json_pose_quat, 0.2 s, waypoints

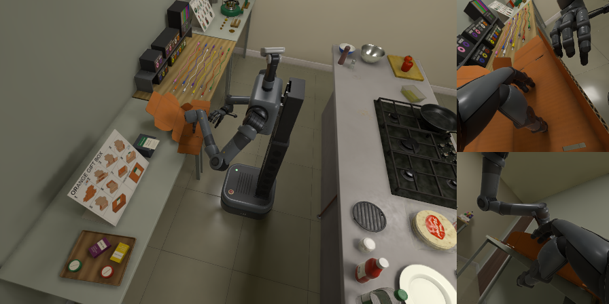R 355 -40 864, 30 85 -44, 15 41 90, 84, tips 17 -3 123, 28 97 125, 6 97 125, -17 92 121. L 480 38 878, 1 0 -100, -30 95 0, 78, tips 16 -1 124, 28 -96 125, 6 -94 124, -17 -97 121. Base. Camera 59 1212 2161, 8 -62 -78, -97 -22 7
{"right": {"position": [0.355, -0.040, 0.864], "rotation": [0.088, 0.148, 0.834, 0.524], "gripper": 0.084, "thumb": [0.017, -0.003, 0.123], "index": [0.028, 0.097, 0.125], "middle": [0.006, 0.097, 0.125], "ring": [-0.017, 0.092, 0.121]}, "left": {"position": [0.480, 0.038, 0.878], "rotation": [0.007, -0.152, 0.988, 0.001], "gripper": 0.078, "thumb": [0.016, -0.001, 0.124], "index": [0.028, -0.096, 0.125], "middle": [0.006, -0.094, 0.124], "ring": [-0.017, -0.097, 0.121]}, "base": [0.000, 0.000, 0.000]}

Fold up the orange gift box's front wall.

{"right": {"position": [0.388, -0.045, 0.870], "rotation": [0.070, 0.143, 0.885, 0.437], "middle": [0.006, 0.097, 0.124], "ring": [-0.018, 0.103, 0.120]}, "left": {"position": [0.478, 0.040, 0.867], "rotation": [0.000, -0.151, 0.989, 0.004], "gripper": 0.082, "thumb": [0.017, 0.002, 0.124], "index": [0.028, -0.095, 0.125], "middle": [0.006, -0.097, 0.125], "ring": [-0.018, -0.097, 0.121]}}
